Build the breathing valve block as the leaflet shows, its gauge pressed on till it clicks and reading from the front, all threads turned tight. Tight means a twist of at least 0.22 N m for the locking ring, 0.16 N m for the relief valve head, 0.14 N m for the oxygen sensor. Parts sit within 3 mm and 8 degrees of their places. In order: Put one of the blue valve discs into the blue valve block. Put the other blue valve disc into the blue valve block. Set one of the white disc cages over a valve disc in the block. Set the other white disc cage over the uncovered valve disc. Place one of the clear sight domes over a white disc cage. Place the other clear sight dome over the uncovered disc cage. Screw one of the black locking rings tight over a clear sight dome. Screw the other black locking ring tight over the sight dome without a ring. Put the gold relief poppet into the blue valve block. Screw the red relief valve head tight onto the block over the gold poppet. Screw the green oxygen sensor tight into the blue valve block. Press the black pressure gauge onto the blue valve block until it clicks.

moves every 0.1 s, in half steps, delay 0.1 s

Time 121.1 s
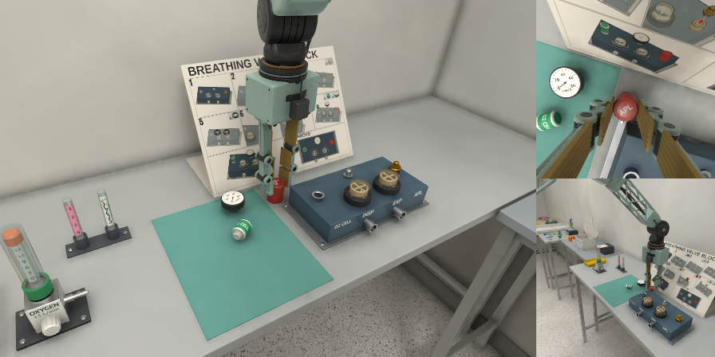C535 R511615414500600500576500564039e537459324

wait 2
R500488500
R504474502
R517456512500496500500
R535448527500486500500
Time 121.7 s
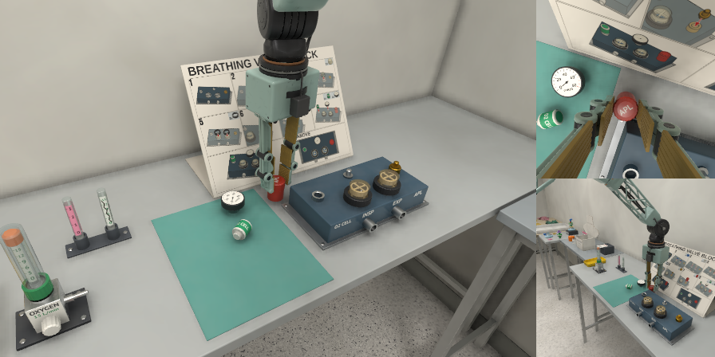C535 R511612415500600500576500565039e538457323

R554452539498464500500
R565462548500440500500
R572476553500430500500
R572478553500430500500
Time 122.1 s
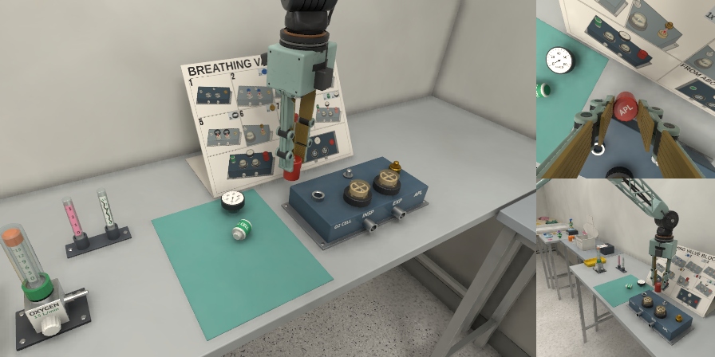C535 R524602423500600500551500586039e547458326

R575480548502430500500
R578482538502430500500
R583480526504430500500
R586478515502430498500
